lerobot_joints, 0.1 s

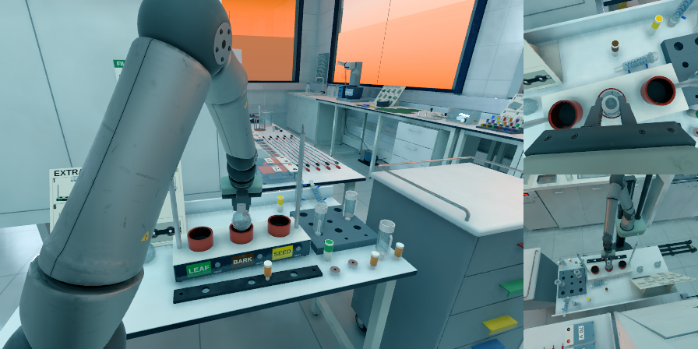R joints 65 24 34 115 -1 19 -28, 501 -282 185, 46 -6 -88, -13 -99 0, 27. Torso joints 465. Base. Camera -201 -156 569, 90 -25 -36, -26 -97 1
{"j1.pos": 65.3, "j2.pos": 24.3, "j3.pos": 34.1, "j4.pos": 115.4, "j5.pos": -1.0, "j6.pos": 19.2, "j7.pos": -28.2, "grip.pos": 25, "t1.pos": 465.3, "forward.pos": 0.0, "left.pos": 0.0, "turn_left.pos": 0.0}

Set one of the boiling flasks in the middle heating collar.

{"j1.pos": 64.9, "j2.pos": 24.8, "j3.pos": 33.7, "j4.pos": 115.6, "j5.pos": -1.3, "j6.pos": 18.5, "j7.pos": -28.1, "grip.pos": 0, "t1.pos": 465.4, "forward.pos": 0.0, "left.pos": 0.0, "turn_left.pos": 0.0}
